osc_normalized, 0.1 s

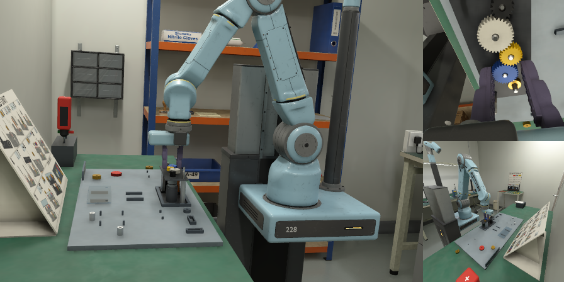R 55 -339 99, -1 0 -100, 1 -100 0, 27. Base. Camera 1244 -527 383, -96 23 -18, 22 97 6

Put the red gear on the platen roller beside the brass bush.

[-0.005, -0.004, 0.078, 0.000, 0.000, 0.000, 0.25, 0.000, 0.000, 0.000]
